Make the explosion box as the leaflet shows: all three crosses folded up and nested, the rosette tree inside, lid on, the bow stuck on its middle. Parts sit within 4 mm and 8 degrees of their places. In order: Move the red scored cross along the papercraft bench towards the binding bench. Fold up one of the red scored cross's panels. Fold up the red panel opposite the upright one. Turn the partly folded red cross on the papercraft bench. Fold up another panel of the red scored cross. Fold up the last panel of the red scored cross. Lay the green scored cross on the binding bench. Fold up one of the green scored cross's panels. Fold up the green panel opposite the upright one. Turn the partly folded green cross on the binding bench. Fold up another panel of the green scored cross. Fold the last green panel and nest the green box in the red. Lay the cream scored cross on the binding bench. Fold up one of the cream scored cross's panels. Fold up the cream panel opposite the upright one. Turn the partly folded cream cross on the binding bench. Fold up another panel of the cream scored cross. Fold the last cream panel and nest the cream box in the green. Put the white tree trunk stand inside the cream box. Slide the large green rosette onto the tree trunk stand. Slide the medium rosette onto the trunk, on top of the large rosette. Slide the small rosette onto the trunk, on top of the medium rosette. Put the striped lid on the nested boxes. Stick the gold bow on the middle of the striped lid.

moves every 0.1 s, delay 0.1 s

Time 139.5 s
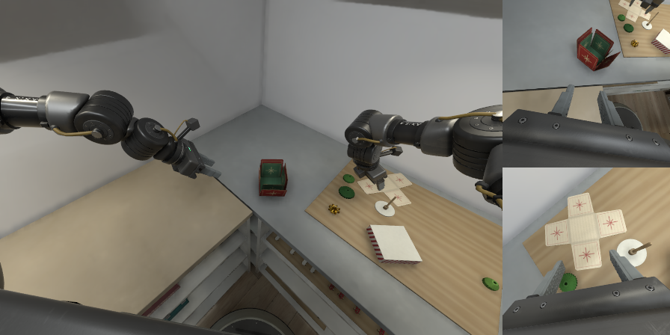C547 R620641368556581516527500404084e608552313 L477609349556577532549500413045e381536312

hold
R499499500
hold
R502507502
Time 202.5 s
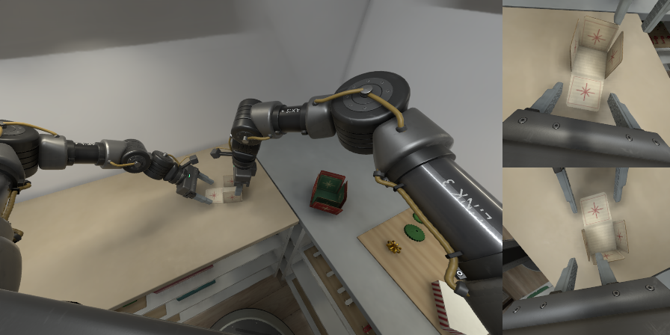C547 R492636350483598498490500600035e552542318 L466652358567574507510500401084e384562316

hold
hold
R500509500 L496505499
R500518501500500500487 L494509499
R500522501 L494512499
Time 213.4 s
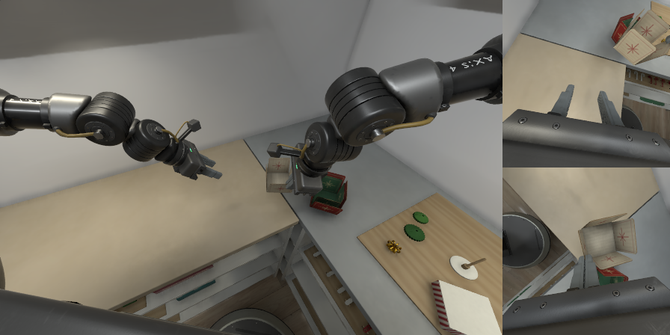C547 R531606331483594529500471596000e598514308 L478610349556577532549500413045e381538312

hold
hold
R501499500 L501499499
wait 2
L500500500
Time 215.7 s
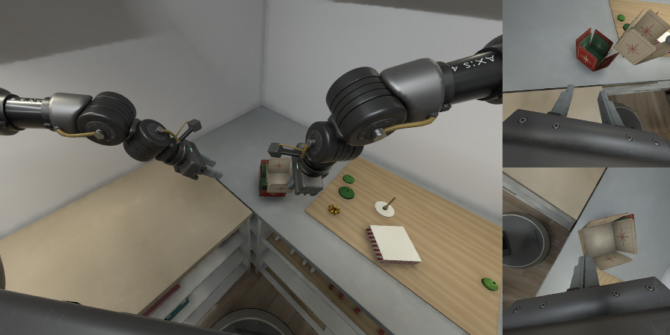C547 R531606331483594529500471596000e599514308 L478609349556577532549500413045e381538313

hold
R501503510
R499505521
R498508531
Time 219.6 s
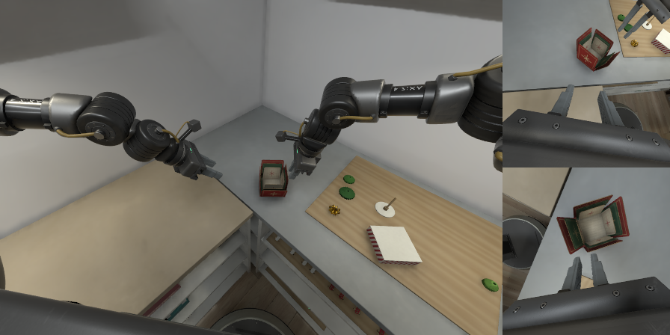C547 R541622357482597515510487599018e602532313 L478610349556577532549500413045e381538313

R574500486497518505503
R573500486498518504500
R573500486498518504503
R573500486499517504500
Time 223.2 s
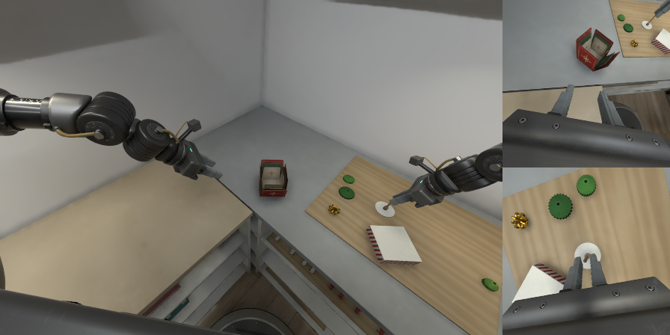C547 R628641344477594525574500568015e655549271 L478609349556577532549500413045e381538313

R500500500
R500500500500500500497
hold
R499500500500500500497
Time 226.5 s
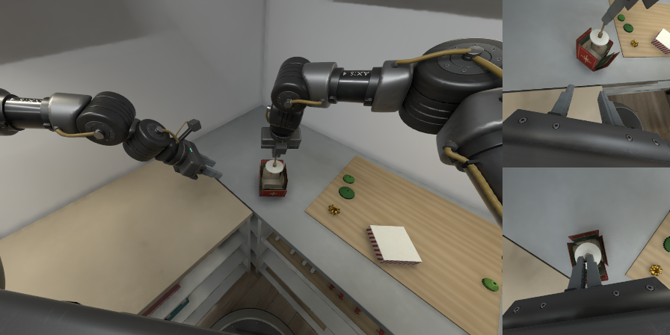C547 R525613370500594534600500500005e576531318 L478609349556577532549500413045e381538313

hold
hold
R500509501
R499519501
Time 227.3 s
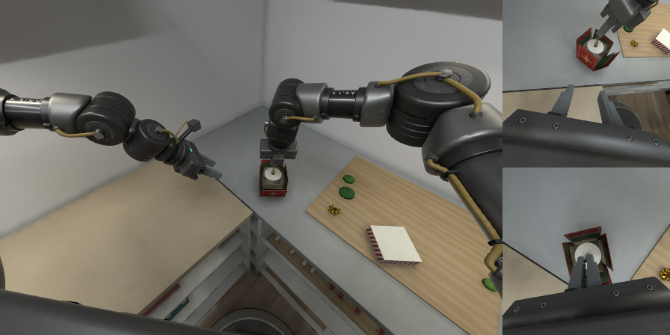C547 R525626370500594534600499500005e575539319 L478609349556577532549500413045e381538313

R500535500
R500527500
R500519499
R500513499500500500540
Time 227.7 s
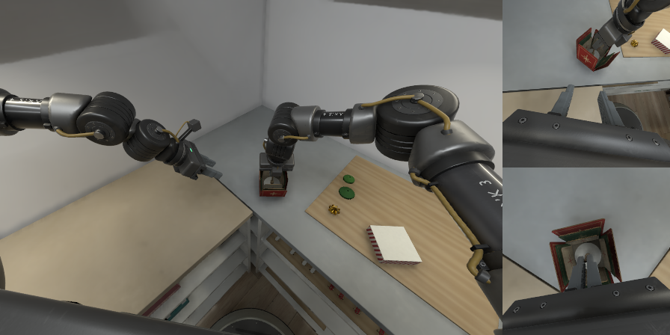C547 R525639370500594534600500500005e574548320 L478609349556577532549500413045e381538313

R500506500500500500540
R500502500500500500540
R500500500500500500540
R500500499500500500540
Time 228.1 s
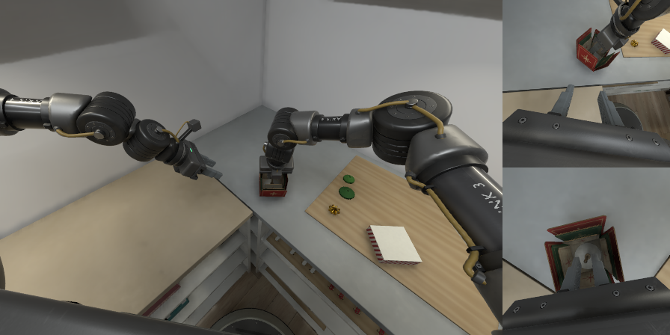C547 R525641370500594534600500500028e573550321 L478609349556577532549500413045e381538313

R500500500500500500537
hold
hold
hold
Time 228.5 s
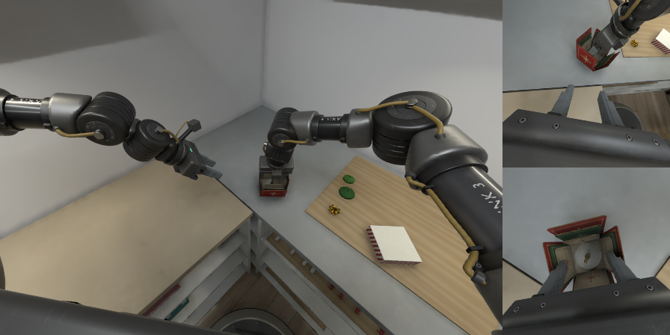C547 R525641370500594534600500500072e573550321 L478609349556577532549500413045e381538313

hold
R500491499500500500497
R500481499
R500469500
R503464500
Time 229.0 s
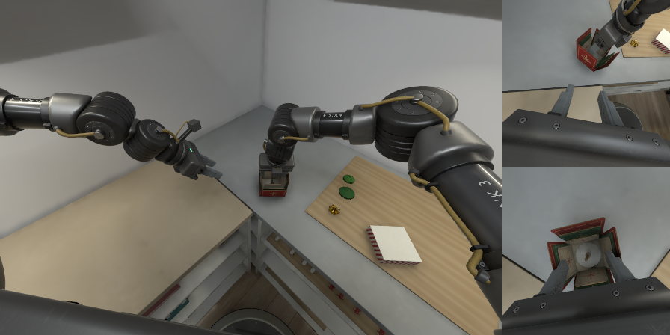C547 R525637370500594534600500500069e574548320 L478609349556577532549500413045e381538312

R516463497499499500500
R532468495498497500500
R550483492497496500500
R562498490496495500500e558491487
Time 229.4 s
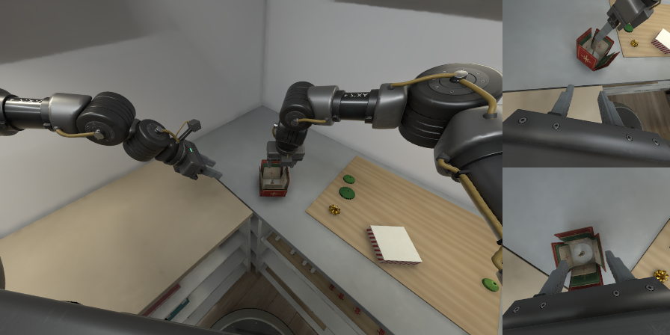C547 R532624369500594533600499503069e581539319 L478609349556577532549500413045e381538313

R568508489496494500500
R569510490496494500503
R567510489496494500500
R567510488496494500500
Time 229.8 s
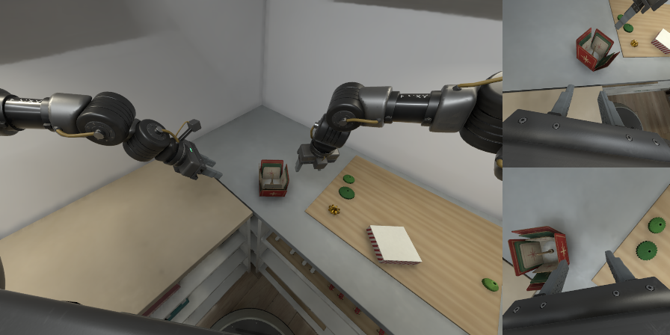C547 R558626366497596528599500510069e603538314 L478609349556577532549500413045e381538313

R567510489496494500500
R567511489496494500505
R564517490496495499500e535505477
R556524491497495499500
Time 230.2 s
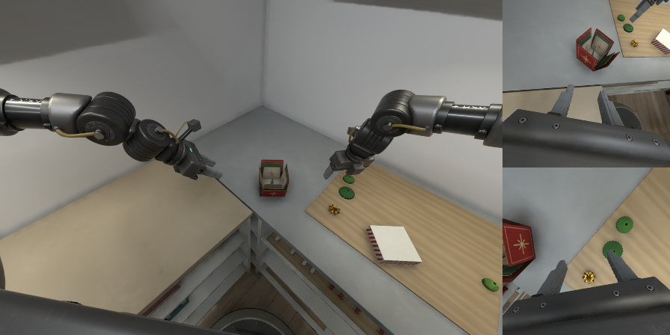C547 R583631362496597523598500518074e622540305 L478609349556577532549500413045e381538313

R537531494
R516531497499499500500
R503522499
hold
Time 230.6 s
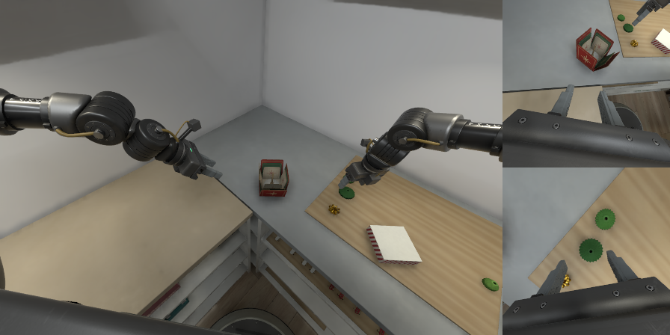C547 R596642360495598520598500522074e630545300 L478609349556577532549500413045e381538313

hold
hold
hold
R504513504
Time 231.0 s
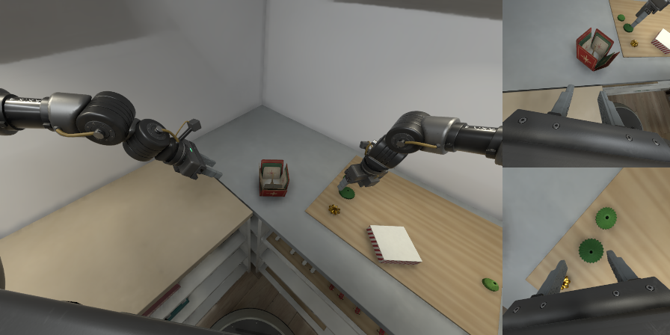C547 R596643360495598520598500522074e630547301 L478609349556577532549500413045e381538313

R508525506
R508531505
R503523503
R500516500
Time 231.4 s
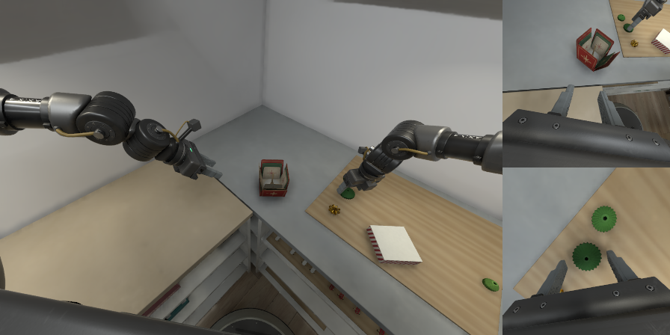C547 R598651362495598520598500522074e629551301 L478609349556577532549500413045e381538312

R499510499501500500497
R500505500
R500502500500500500500
R500501500500500500497
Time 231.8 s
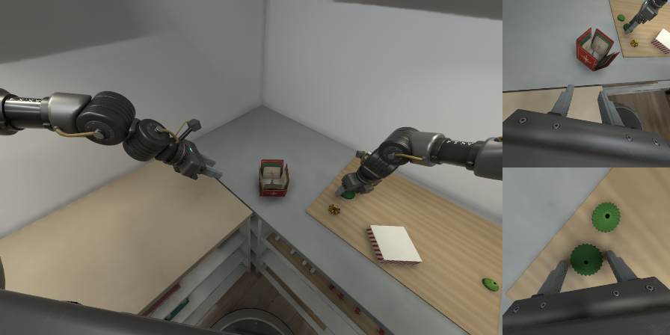C547 R598655362496598521598500522071e628555302 L478609349556577532549500413045e381538313

R500500500500500500497
hold
R500499500500500500497
hold
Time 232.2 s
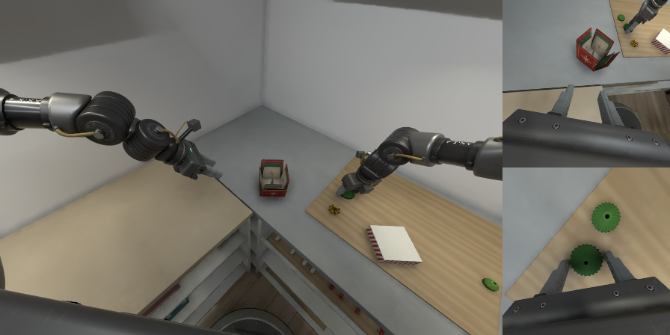C547 R598655362496598520598500522065e628555302 L478609349556577532549500413045e381538313

R500500500500500500497
hold
R500500500500500500497
hold
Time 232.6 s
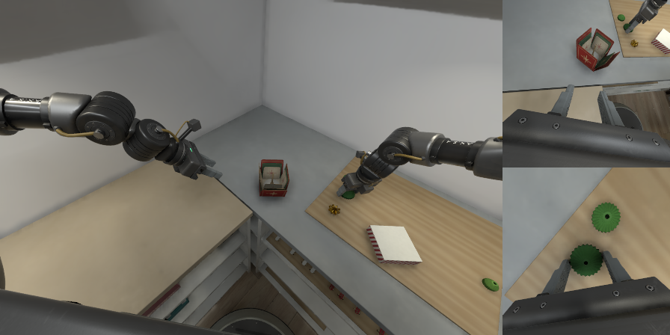C547 R598655362496598520598500522059e628555302 L478609349556577532549500413045e381538313

R500500499500500500497
hold
R500500500500500500497
hold
R500500500500500500497
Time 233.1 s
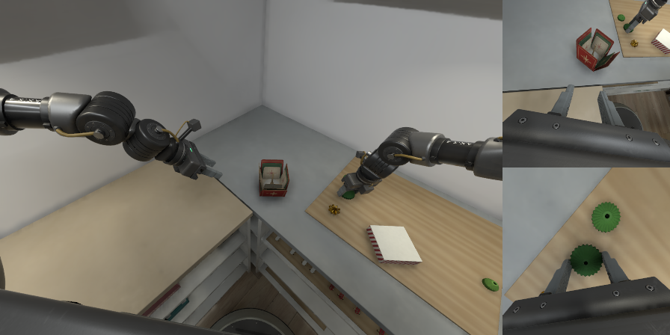C547 R598655362496598520598500522057e628555302 L478609349556577532549500413045e381538313

R500500499500500500497
R500500499500500500497
R500500500
R500500500500500500497
hold
R500497500
R500491500
R492478501500498500500
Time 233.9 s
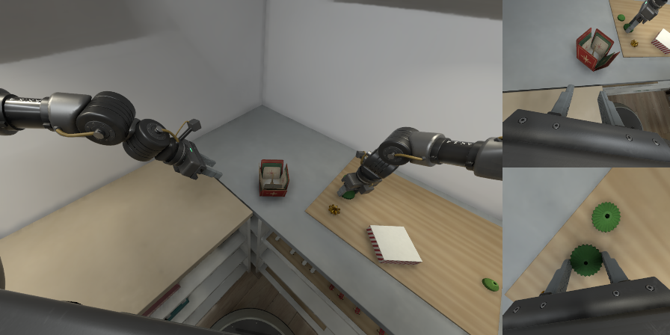C547 R598654362496598520598500522056e628555302 L478609349556577532549500413045e381538312

R477464501500494500500
R458459502500490500500
R442465502500486500500e473474517
R433474503499484500500
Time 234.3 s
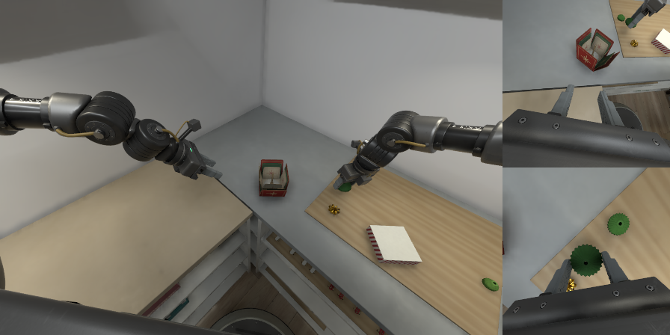C547 R588642362494598520595500530056e626548303 L478609349556577532549500413045e381538313

R430478504499483500500
R429479504500483500500
R430479503500483500500
R429478503500483500500
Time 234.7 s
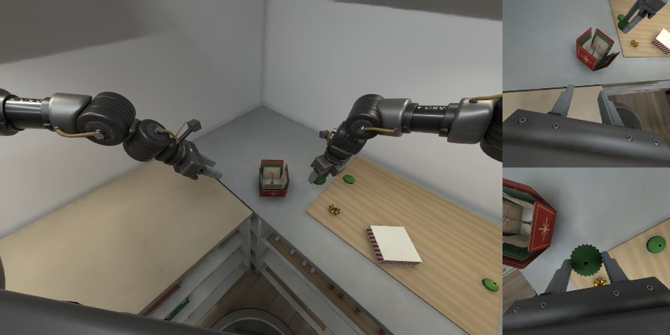C547 R561633363490598518586500551056e612541311 L478610349556577532549500413045e381538312

R429478503500482500500
R437485503500485500500
R454497502500489500500
R474504501500494500500
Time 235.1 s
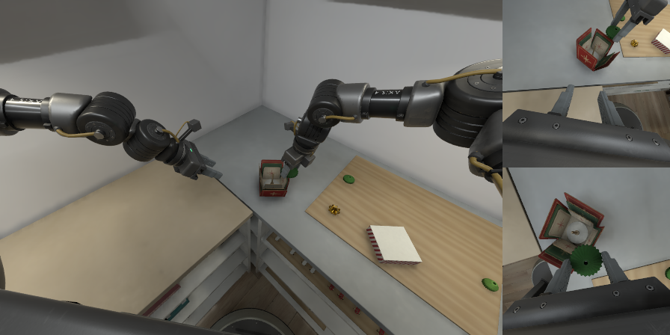C547 R536627364486598515574500568056e593537317 L478610349556577532549500413045e381538313

R490505500500497501500
hold
hold
hold
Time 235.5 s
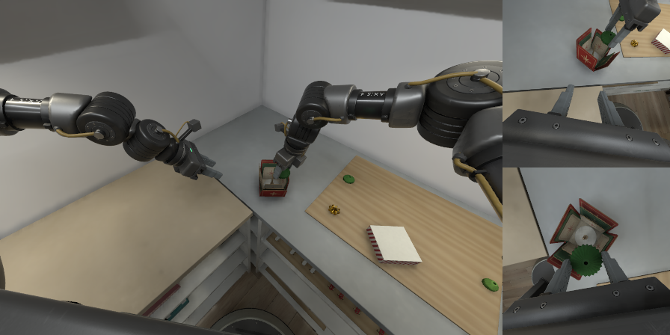C547 R531628364485598514571500571056e587538318 L478609349556577532549500413045e381538313

hold
hold
R491503510
R483507519
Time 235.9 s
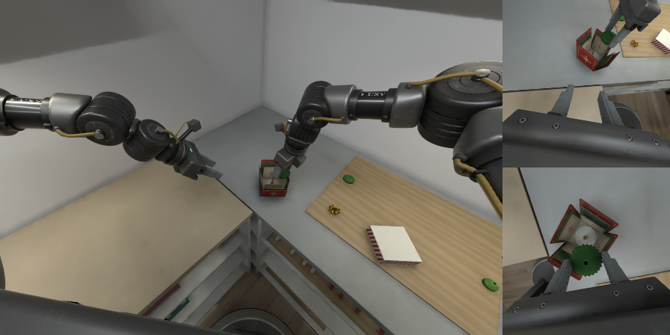C547 R531628364485598515571500571056e587538318 L478609349556577532549500413045e381538313

R481513520
R487517514
R494515506
R499511502
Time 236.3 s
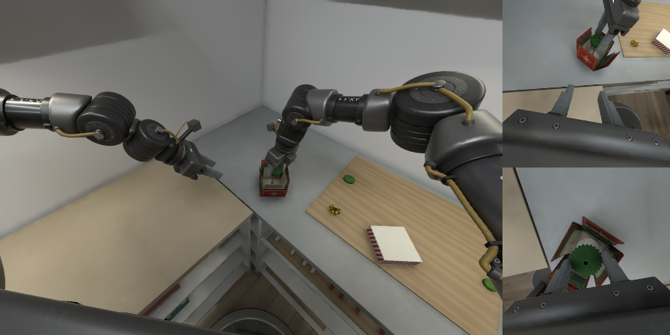C547 R525633370485598514571500571056e578542320 L478610349556577532549500413045e382538312

R501507500501500500500
R501507499
R499507499
R500507500
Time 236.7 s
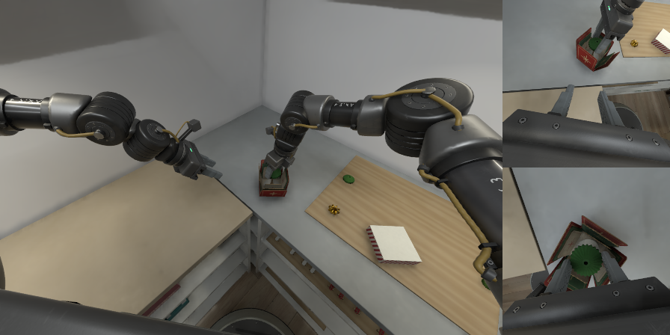C547 R525636370485598515571500571056e577545320 L478609349556577532549500413045e381538313

hold
R501502500
hold
hold
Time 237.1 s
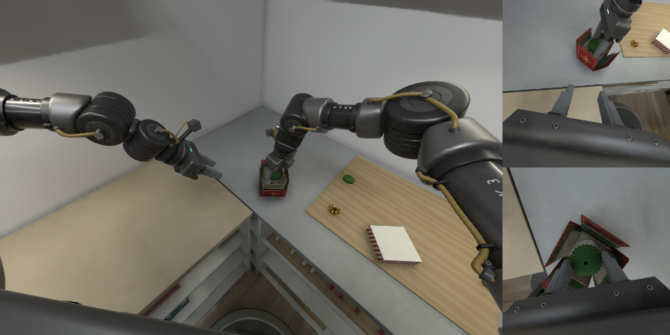C547 R525638370485598515571500571056e576546320 L478609349556577532549500413045e381538313

hold
R500505500
R500511500
R500516499
R499517500
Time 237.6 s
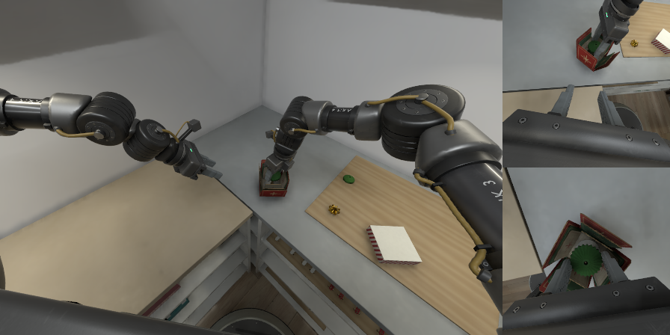C547 R525641370485598515571500571056e576548320 L478609349556577532549500413045e381538313

R500517500
R500516500
R500516499
R500515500
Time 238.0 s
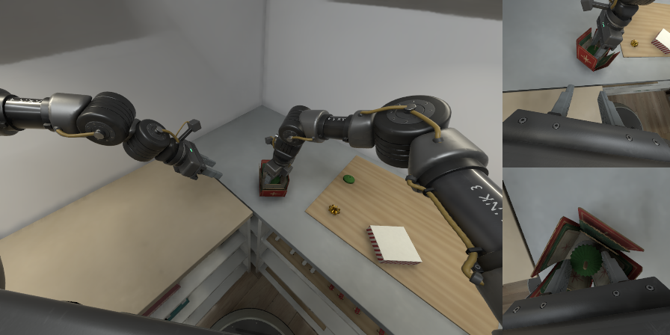C547 R525647370485598515571500571056e575552321 L478609349556577532549500413045e381538313

R500512500
R500508500500500500510
R500504499
hold
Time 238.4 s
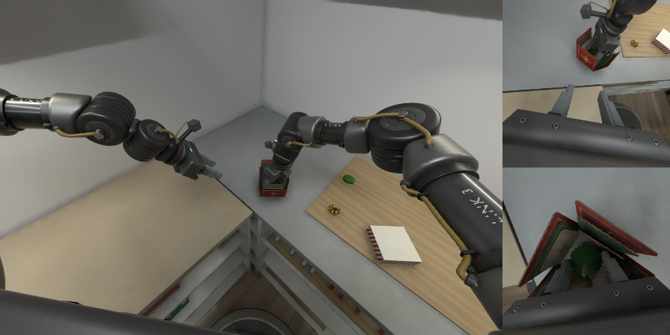C547 R525651370485598515571500571059e574556321 L478609349556577532549500413045e381538313

hold
hold
hold
R501490500
R501479499
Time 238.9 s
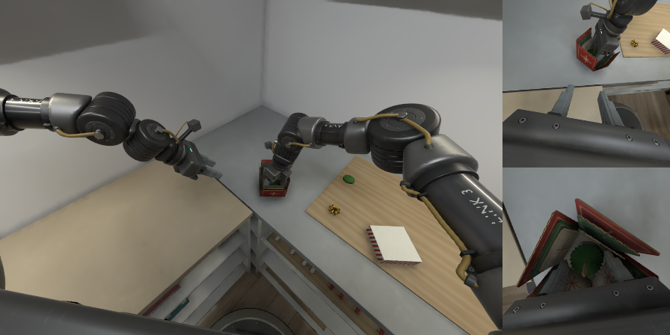C547 R525652370485598515571500571066e574556321 L478609349556577532549500413045e381538313

R501466499e504471499
R501460499e505467498
R500454500e505466497
R503455500
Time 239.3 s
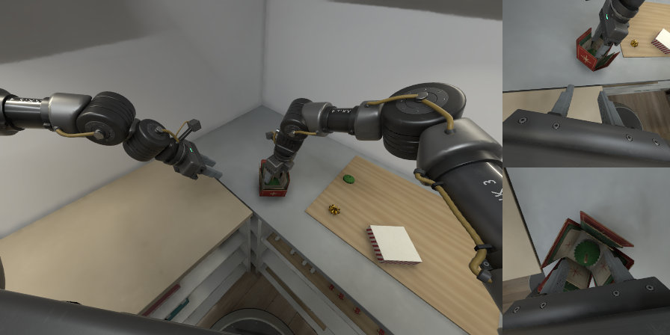C547 R525638370485598515571500571066e576547320 L478609349556577532549500413045e381537313

R518459501
R537467503
R557483504500501500500
R568498505500501500497
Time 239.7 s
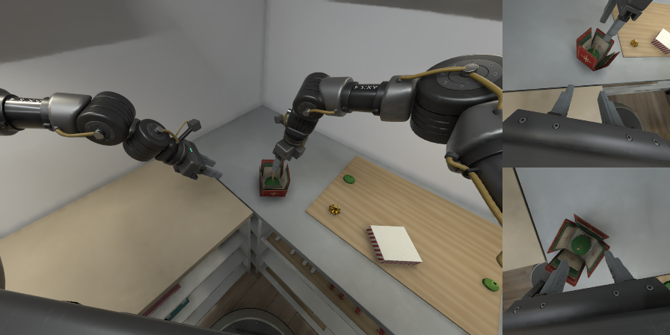C547 R534624371485598515571500571066e583536318 L478609349556577532549500413045e381538313

R574509505499502500500
R575510507499501500497
R574510506500501500500
R573510506500501500500
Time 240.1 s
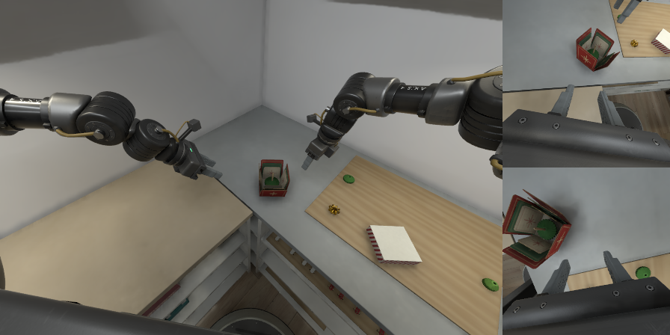C547 R561626374486598515572500570063e601536314 L478609349556577532549500413045e381538312

R574510505
R574511506500501500497
R572516506
R565523506500502500500
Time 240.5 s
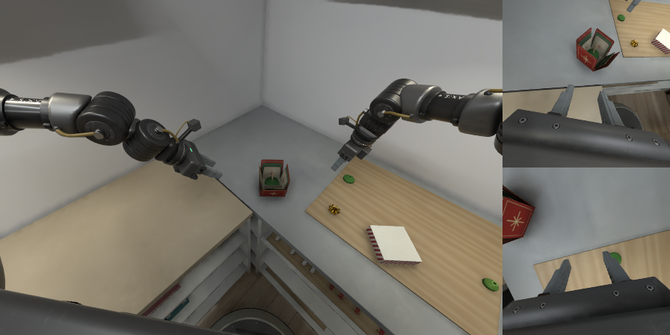C547 R589630376486598515573500569060e614539310 L478609349556577532549500413045e381538313

R543531503
R519532501
R503523500
R499509501501500499500
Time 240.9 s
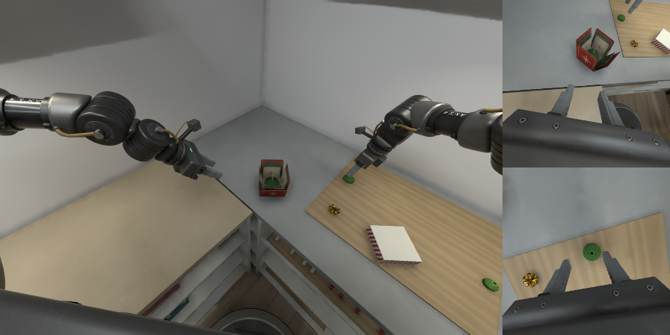C547 R604642377485598514574501568060e617548308 L478609349556577532549500413045e381538312

hold
hold
R500500499
R502507501
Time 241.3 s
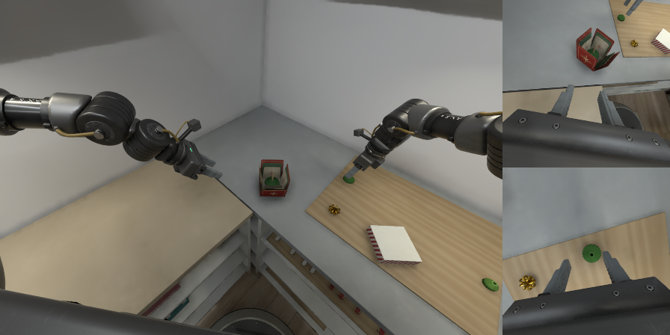C547 R604643378486598515574500568060e617549309 L478609349556577532549500413045e381538313

R506520504
R507528505
R504527503
R502519501
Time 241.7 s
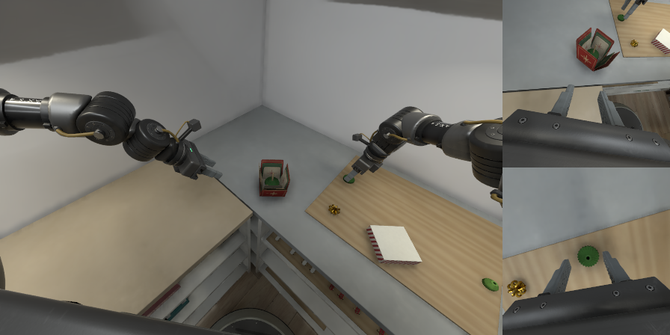C547 R606650379486598515574500568060e615554310 L478609349556577532549500413045e381538313

R500514499
R500508500500500500497
hold
hold
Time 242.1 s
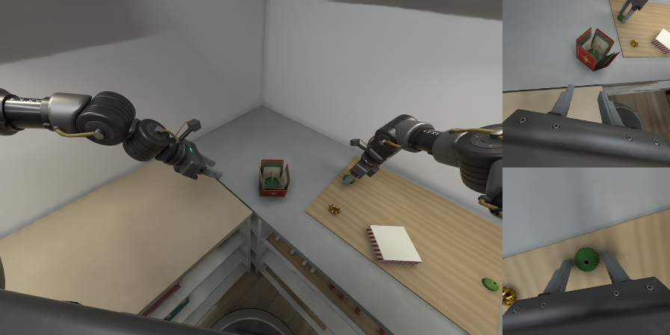C547 R606655379486598515574500568060e614559311 L478609349556577532549500413045e381538313

hold
hold
hold
R500500500500500500497
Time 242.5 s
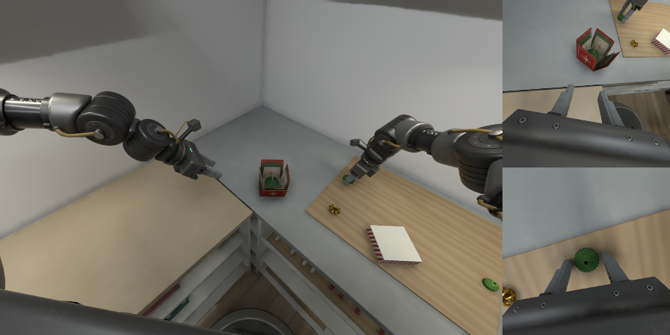C547 R606655379486598515574500568057e613559311 L478609349556577532549500413045e381538313

hold
R500500500500500500497
hold
R500499500500500500497
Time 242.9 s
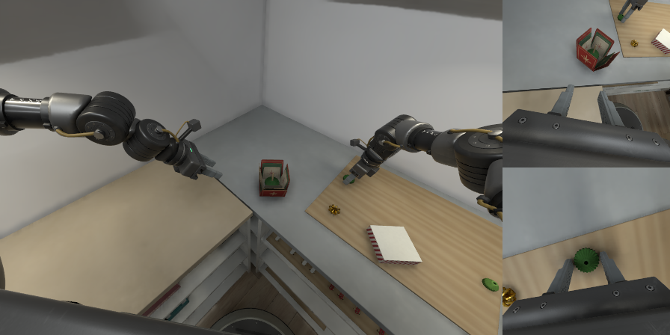C547 R606655379486598515574500568051e613559311 L478609349556577532549500413045e381538313

hold
R500500500500500500497
hold
R500500499500500500497
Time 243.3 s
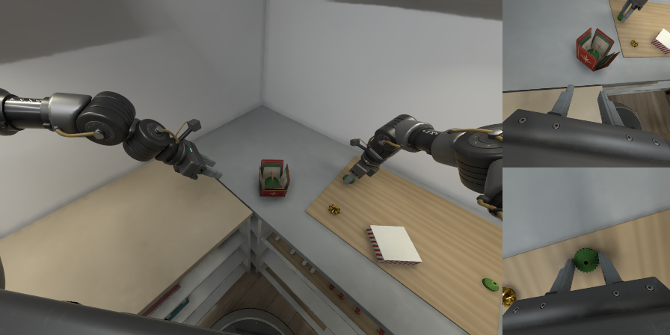C547 R606655379486598515574500568045e613559311 L478609349556577532549500413045e381538313

hold
R500499500500500500497
R500500500
R500500500500500500497
R500500500500500500497
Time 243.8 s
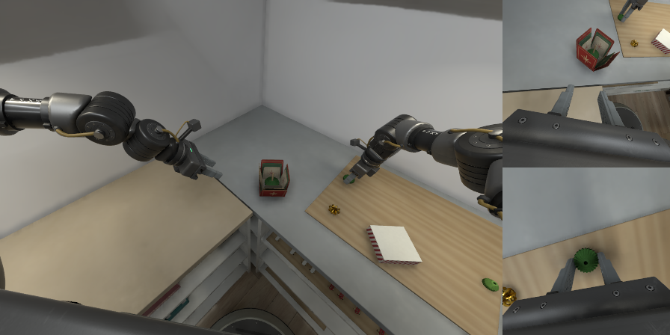C547 R606655379486598515574500568042e613559311 L478609349556577532549500413045e381538313

R500500500500500500497
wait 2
R500494500500500500497
R498486499
R486471497
R471462494
